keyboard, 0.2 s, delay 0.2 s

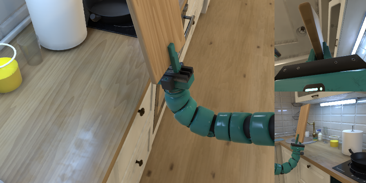R 79 470 592, -26 -96 9, -83 27 48, 18. Camera 688, 0 73 68, 100 0 0

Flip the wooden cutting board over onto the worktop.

> a2 f18 w5 k3 l7 x17
